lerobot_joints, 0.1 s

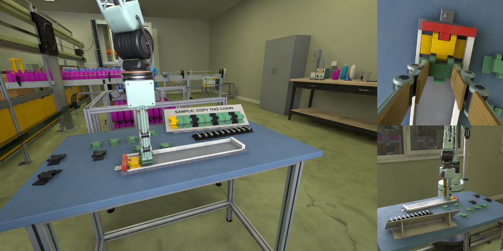R joints 39 21 133 0 26 50, 432 -329 55, 0 0 -100, 100 0 0, 41. Torso joints 27. Camera -152 -304 324, 91 -29 -31, -31 -95 -3
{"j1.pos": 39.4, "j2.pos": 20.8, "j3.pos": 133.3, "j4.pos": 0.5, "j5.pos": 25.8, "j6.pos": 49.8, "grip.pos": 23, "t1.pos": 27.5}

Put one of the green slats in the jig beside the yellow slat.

{"j1.pos": 39.3, "j2.pos": 21.8, "j3.pos": 133.9, "j4.pos": 0.3, "j5.pos": 24.2, "j6.pos": 50.1, "grip.pos": 17, "t1.pos": 27.4}
